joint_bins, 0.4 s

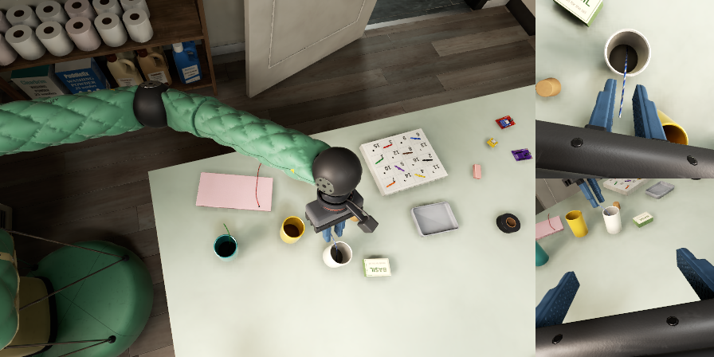R joints 18 59 13 117 -88 70 -23, 705 -471 215, 66 61 -44, 71 -69 10, 110. L joints 76 8 -59 72 -104 91 -28, 910 -167 100, 4 -38 -92, -100 -8 -1, 20. Torso joints 495. Camera 690 -238 778, 17 34 -93, 94 -34 5

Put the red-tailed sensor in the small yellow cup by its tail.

128 128 128 128 128 128 128 255 130 132 135 132 137 129 124 46 128
